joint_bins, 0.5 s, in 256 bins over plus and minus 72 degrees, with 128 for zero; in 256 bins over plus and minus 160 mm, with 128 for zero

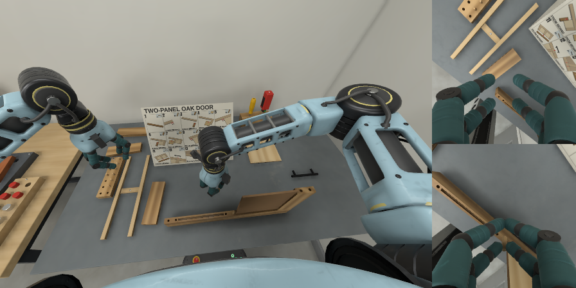R joints 94 24 -103 121 -93 78 -38, 330 -23 192, 0 0 -100, 70 -72 0, 0, tips 19 -6 131, 19 8 130, -19 10 132, -19 -10 131. L joints 63 66 -48 121 -91 110 7, 401 271 301, 0 -1 -100, 71 -71 1, 22, tips 19 19 131, 19 -19 131, -19 -19 131, -19 19 131. Torso joints 773. Base. Camera 129 -7 667, 62 -7 -78, -10 -99 0

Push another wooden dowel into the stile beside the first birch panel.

126 132 120 142 118 124 77 0 128 128 128 128 128 128 128 128 128 128 128 128 128 128 127 128 128 128 128 50 128 128 128 128 128 128 128 128 128 128 128 128 128 128 128 128
